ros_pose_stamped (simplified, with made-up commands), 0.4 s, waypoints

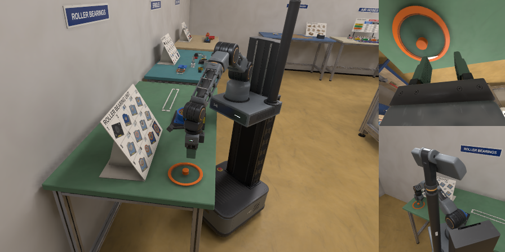R 583 225 89, -1 0 -100, -71 -70 1, 50. Base. Camera 1133 857 677, -56 -67 -49, -78 62 5
pose: {position: {x: 0.5833, y: 0.2249, z: 0.0891}, orientation: {x: 0.922, y: -0.387, z: -0.002, w: 0.003}}
gripper: {position: 0.0500}
base: {forward: 0.0000, left: 0.0000, turn_left: 0.000}

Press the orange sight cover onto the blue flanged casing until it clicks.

pose: {position: {x: 0.6130, y: 0.2643, z: 0.0599}, orientation: {x: 0.924, y: -0.383, z: -0.001, w: 0.000}}
